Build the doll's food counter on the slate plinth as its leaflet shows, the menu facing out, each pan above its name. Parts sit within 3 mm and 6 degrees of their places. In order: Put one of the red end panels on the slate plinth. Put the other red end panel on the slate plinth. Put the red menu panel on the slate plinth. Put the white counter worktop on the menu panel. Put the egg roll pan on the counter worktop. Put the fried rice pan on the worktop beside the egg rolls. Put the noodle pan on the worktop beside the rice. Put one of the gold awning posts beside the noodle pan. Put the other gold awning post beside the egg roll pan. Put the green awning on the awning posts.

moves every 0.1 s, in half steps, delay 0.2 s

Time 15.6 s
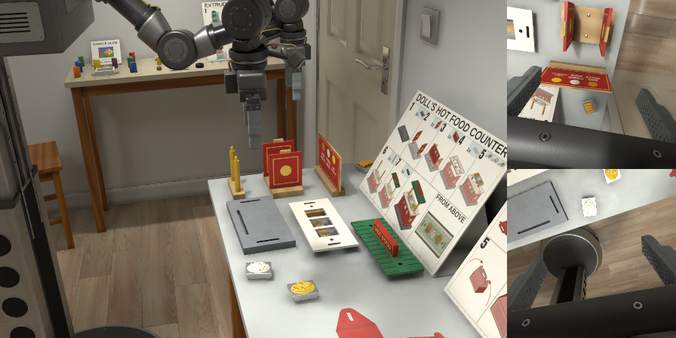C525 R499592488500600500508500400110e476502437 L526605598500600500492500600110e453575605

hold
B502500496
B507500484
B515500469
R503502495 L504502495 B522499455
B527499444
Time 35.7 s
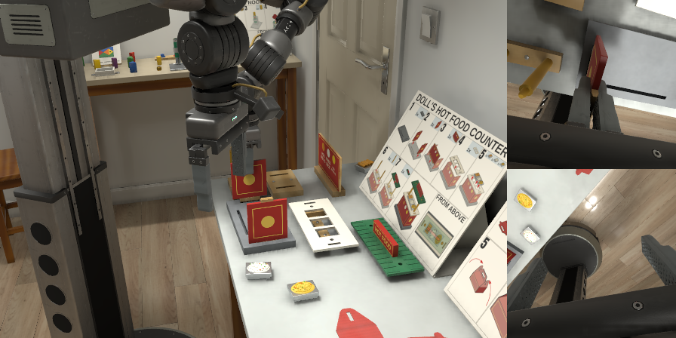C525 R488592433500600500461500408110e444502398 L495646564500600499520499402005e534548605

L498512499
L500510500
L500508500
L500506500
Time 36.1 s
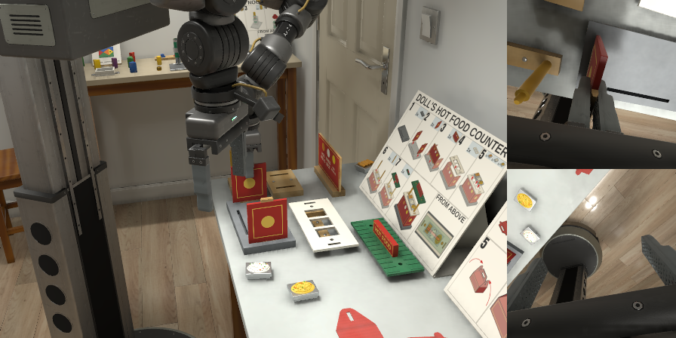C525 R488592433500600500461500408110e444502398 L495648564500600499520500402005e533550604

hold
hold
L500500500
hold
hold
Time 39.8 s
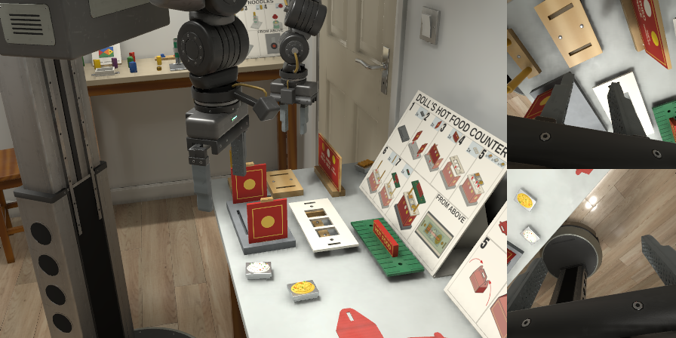C525 R488592433500600500461500408110e444502398 L527627582500600500589500455040e535526635

L549512528501464498500e495496515
L543514526500466500500e496500509
L539516521500466500500e496504509
L531518519500466500500e496510503
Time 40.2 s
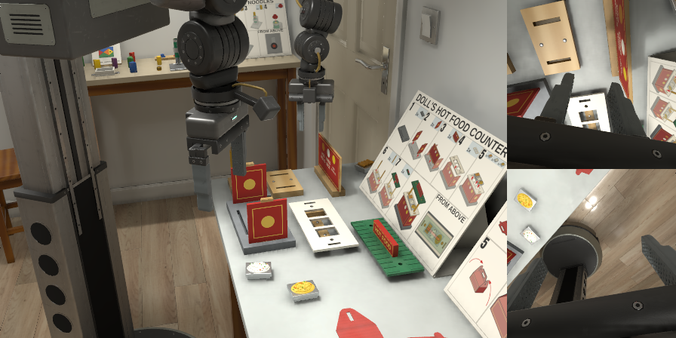C525 R488592433500600500461500408110e444502398 L540629590500600500599500483040e532526640

L522520513500466500500
L513522509501466498500
L506518505501474498500
L504508502
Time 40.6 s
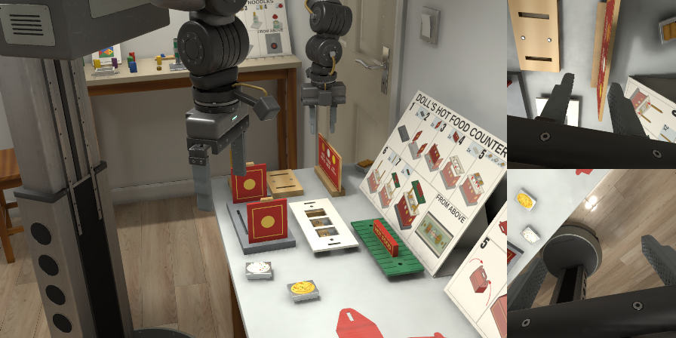C525 R488592433500600500461500408110e444502398 L546633593500600500600500506040e532527641

hold
hold
L511516501
L522534504497500501500
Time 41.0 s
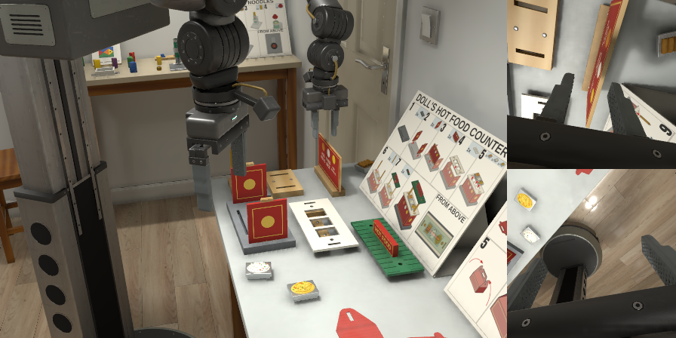C525 R488592433500600500461500408110e444502398 L547635594500600500598500517040e532529641

L520544505
L510544503
L504540502
L500534500
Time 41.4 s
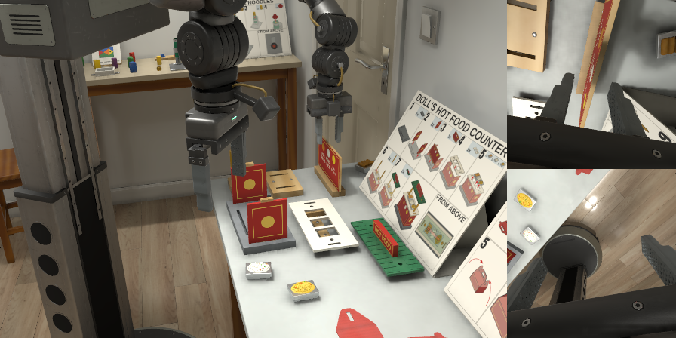C525 R488592433500600500461500408110e444502398 L550641595500600499598500517040e531533639

L500520500
hold
L500500500
L500500500500498500460
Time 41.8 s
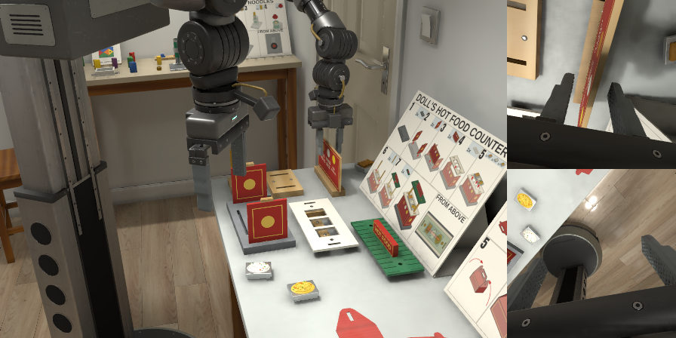C525 R488592433500600500461500408110e444502398 L550649595500600499599500517040e531537636

hold
hold
hold
hold
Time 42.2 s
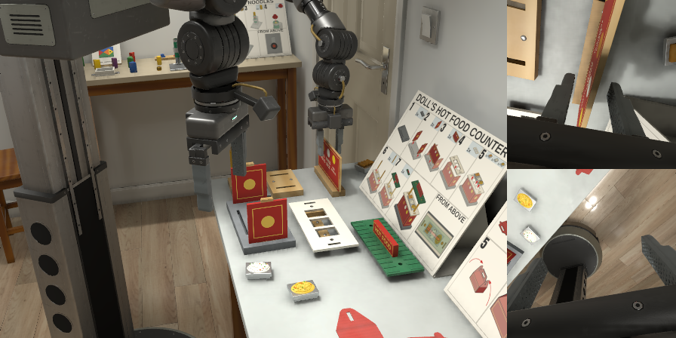C525 R488592433500600500461500408110e444502398 L550649595500600499598500518025e531537636

hold
hold
hold
L500482500
L500466500e505474507
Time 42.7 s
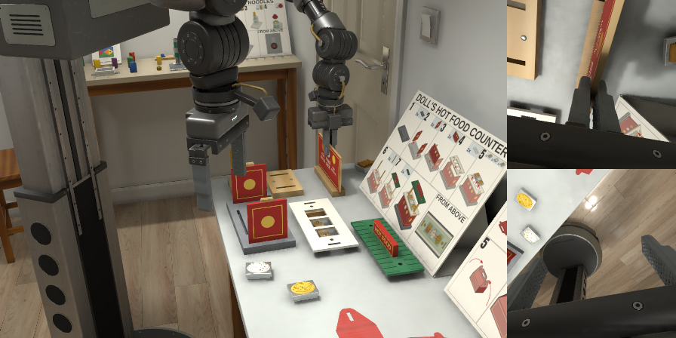C525 R488592433500600500461500408110e444502398 L550649595500600499598500518005e531537636

L498452499
L494444495
L480438481
L463436466
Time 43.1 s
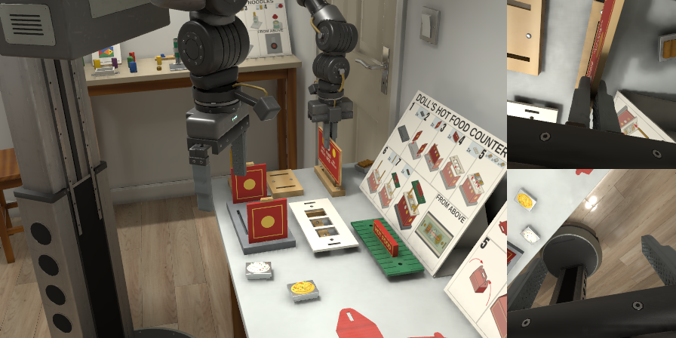C525 R488592433500600500461500408110e444502398 L550642595500600499598500518005e532533638

L446438451
L435444442
L428452434502500501500e522484455
L426460433e525490441
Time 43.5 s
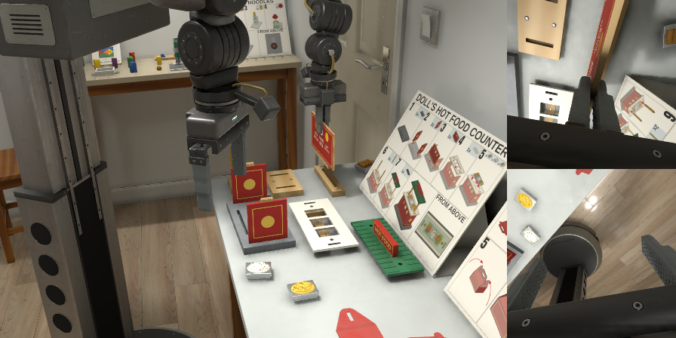C525 R488592434500600500461500408110e444502398 L541627587500600499598500518005e533526638

L424466432e524494432
L423470429e524496418
L422474431e525482399
L422478431e521478388
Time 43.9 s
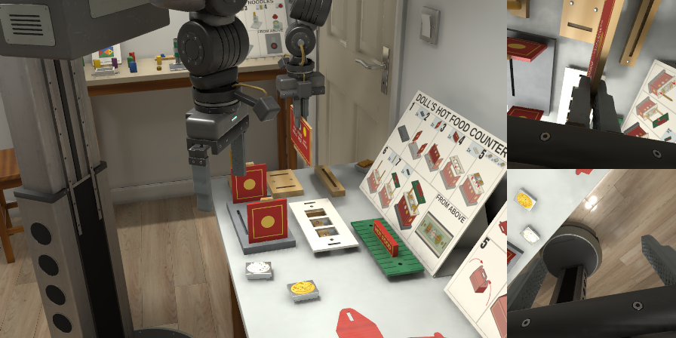C525 R488592433500600500461500408110e444502398 L527620574500600500598500518005e537525628

L422480428499498502500e512474375
L421484430e502480369
L419488429
L419494429e481494366
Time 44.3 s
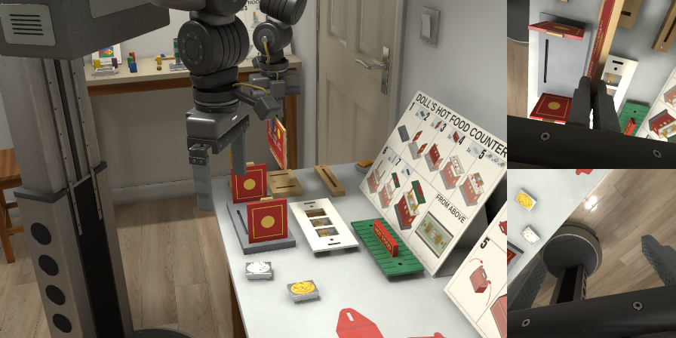C525 R488592433500600500461500408110e444502398 L508614557500600500598500519005e542519596

L426504433500500500500e473492369
L435514442e467508390
L454526457500498500500e473528431
L474538476e481538466
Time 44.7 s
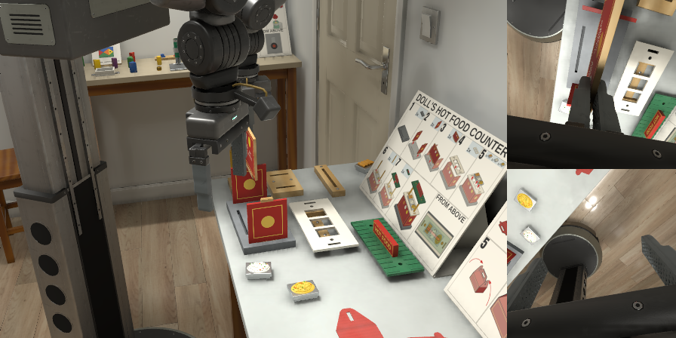C525 R488592433500600500461500408110e444502398 L492614542500600500598500519005e537520569

L488560492e489554495
L497578501e489578517
L501590503
L502588501
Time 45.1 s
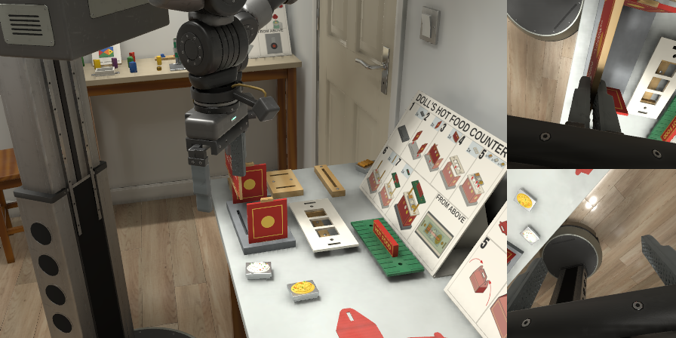C525 R488592433500600500461500408110e444502398 L486623537500600500598500520005e534527565

L500570500
L498548499
L499524502
hold
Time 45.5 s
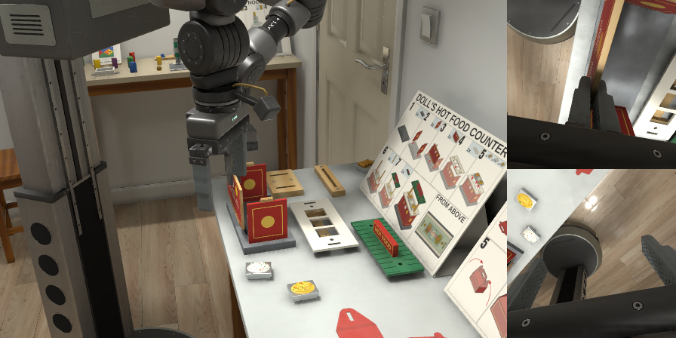C525 R488592433500600500461500408110e444502398 L487641537500600500598500520005e530543569

hold
hold
hold
L504500500
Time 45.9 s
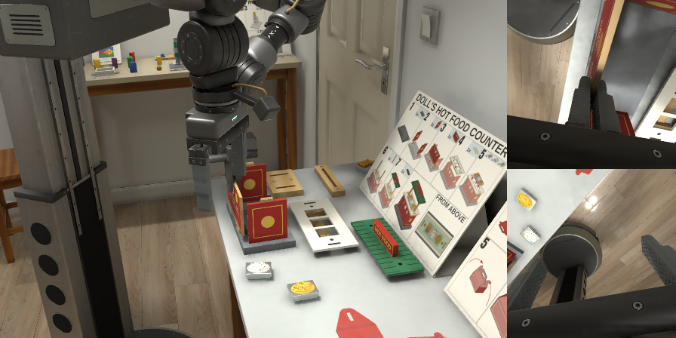C525 R488592433500600500461500408110e444502398 L487644537500600500598500520005e530546570

L509500500
L513500502
L512502503
L512502503
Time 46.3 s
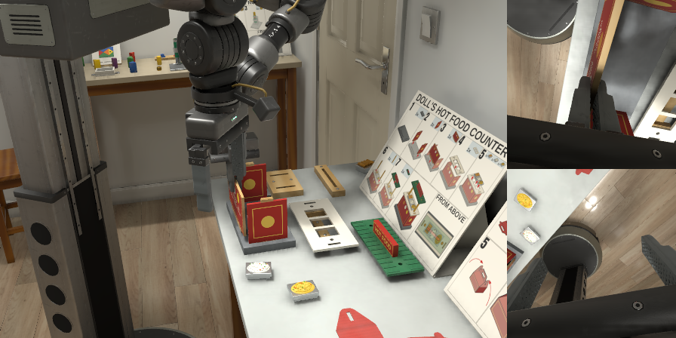C525 R488592433500600500461500408110e444502398 L488644537500600500598500520005e530545571

L510502503
L506504501
L502508501
L500510500
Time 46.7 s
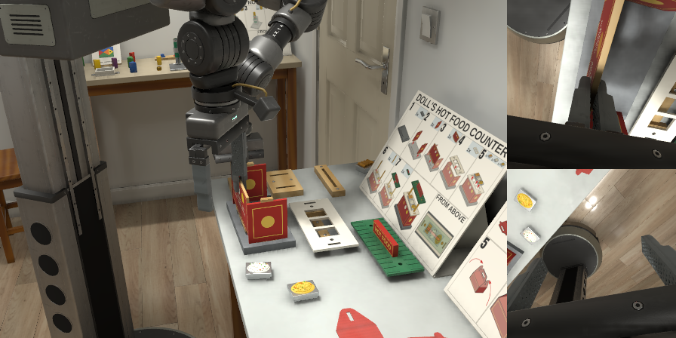C525 R488592433500600500461500408110e444502398 L490645538500600500598500520005e531545573

L500510500
L500512500
L499512502
L499510502
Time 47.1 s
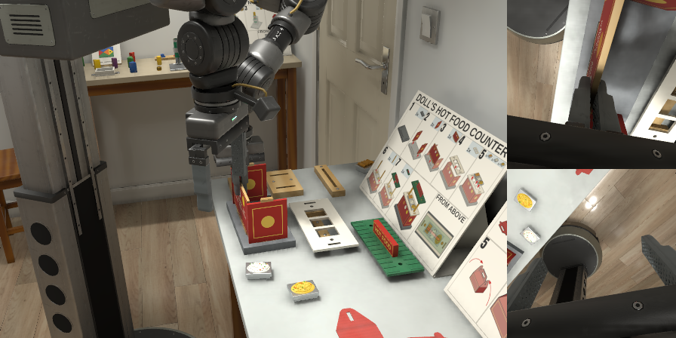C525 R488592433500600500461500408110e444502398 L490647538500600500598500520005e530546573

L500504500
hold
hold
L500500500
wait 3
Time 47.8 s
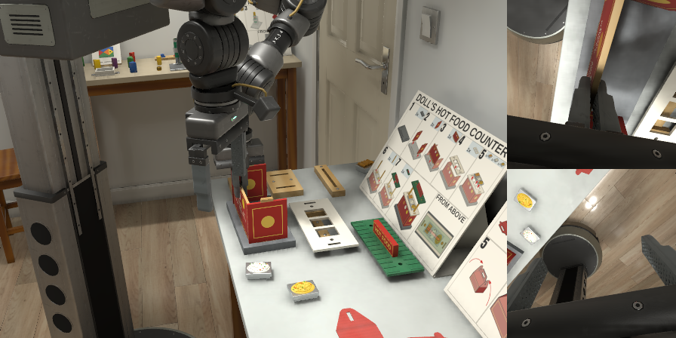C525 R488592433500600500461500408110e444502398 L490648538500600499598500520005e530548574

L500500500500500500517
hold
hold
hold
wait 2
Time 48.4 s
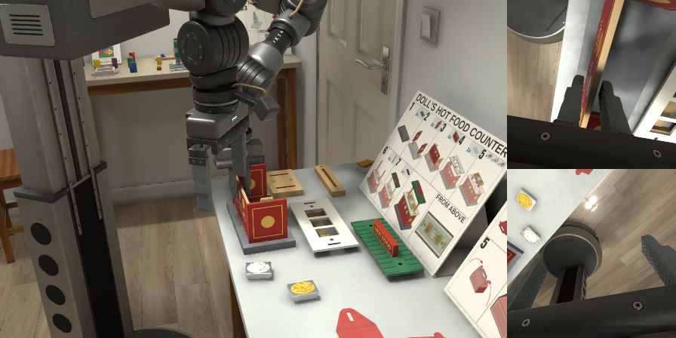C525 R488592433500600500461500408110e444502398 L490648538500600499598500520022e530548574

L500498500
L500486500
L500472500
L499462502
L500458500500502500540
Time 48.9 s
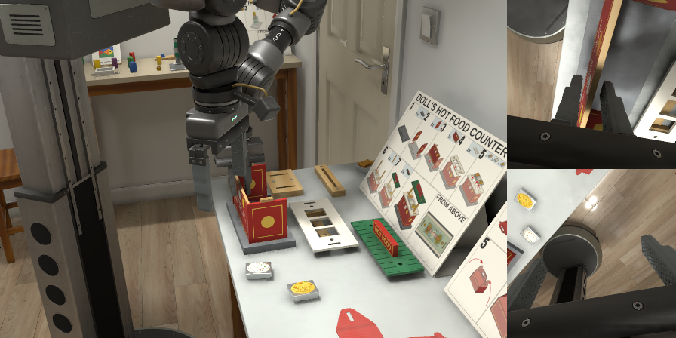C525 R488592433500600500461500408110e444502398 L490646538500600499598500520022e530547574

L503466499500514500540
L507476499500528500540
L514484498500534500539
L521488499502534501500
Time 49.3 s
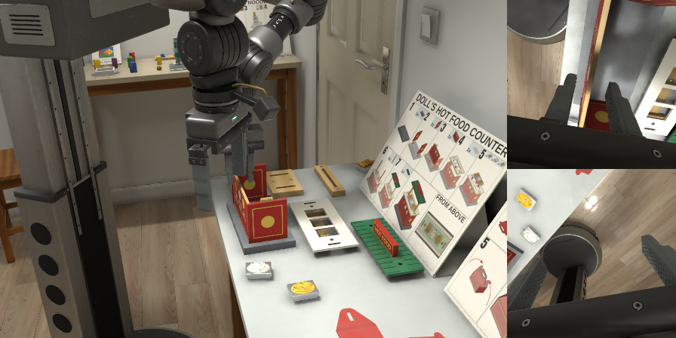C525 R488592433500600500461500408110e444502398 L491638538500600499599500513042e532542573

L530494499502534501500e511474505
L533498496500534500500
L538502494500536500500
L542506496500536500500
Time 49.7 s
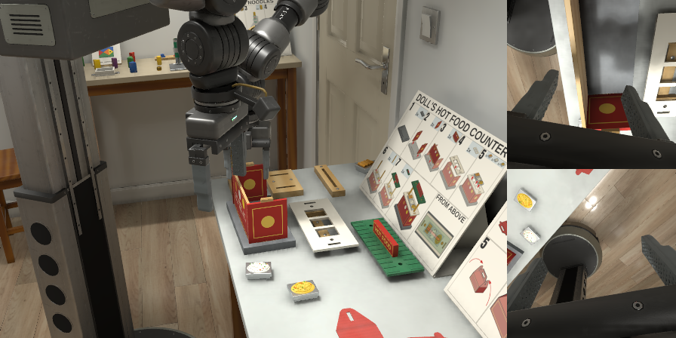C525 R488592433500600500461500408110e444502398 L497636537500600500599500484074e535536574

L546510496500534500500
L551512496500534500500
L554514495500536500500
L554518495500536500500
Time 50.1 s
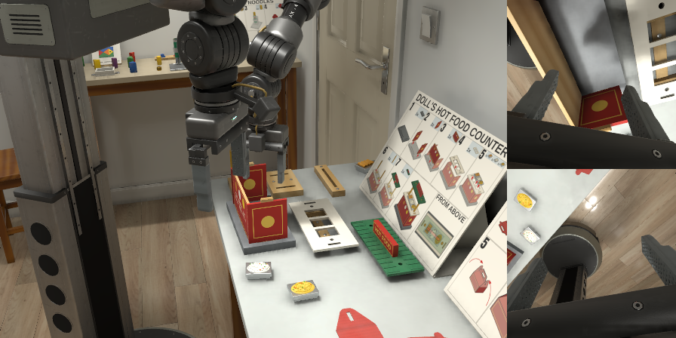C525 R488592433500600500461500408110e444502398 L505638536499600500592501461074e536534576

L554522495500536500500e502494501
L555524493498536499500e500504504
L553524492498536499500e498514508
L551526496500536500500e497516505
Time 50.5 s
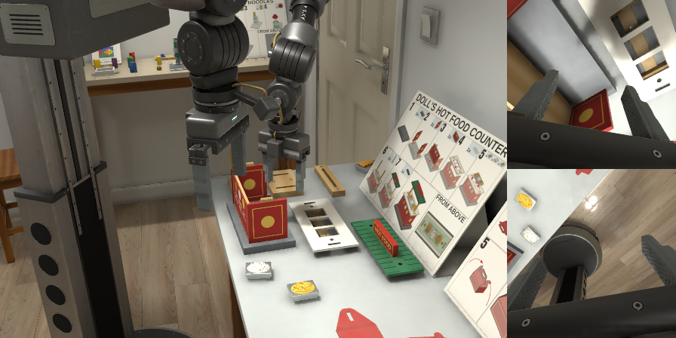C525 R488592433500600500461500408110e444502398 L517642535499600500578501438074e537533577

L549526495500536500500e495518502
L545526495500534500500e493524501
L540528495498534499500e491528500
L535530497499536497500e490526497
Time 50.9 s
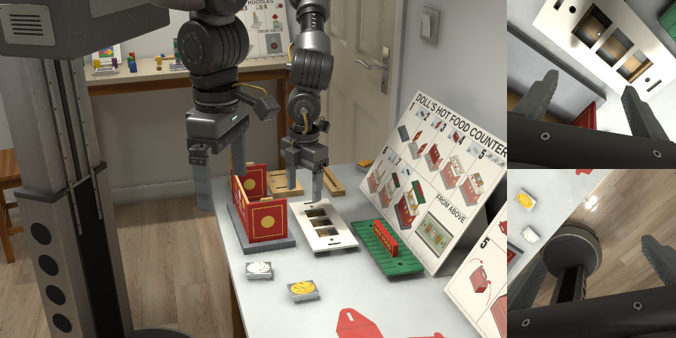C525 R488592433500600500461500408110e444502398 L528648534499600501559501419074e536536578

L530528499501536498500e489524490
L523528498500536500500e489522490
L515526496498534499500e490522493
L510524498498530499500e491518496
